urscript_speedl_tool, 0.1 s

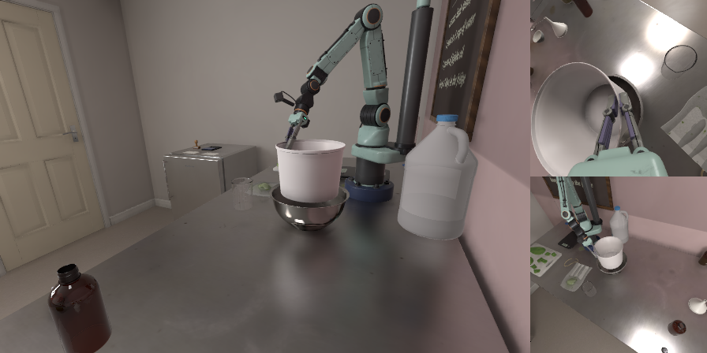R 63 128 726, -39 79 -47, -58 19 79, 4. Camera 350, -1 29 96, 100 3 0

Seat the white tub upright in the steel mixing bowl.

speedl(in_tool([-0.070, 0.026, 0.105, 0.00, 0.00, 0.00]), a=5)
rq_move(254)
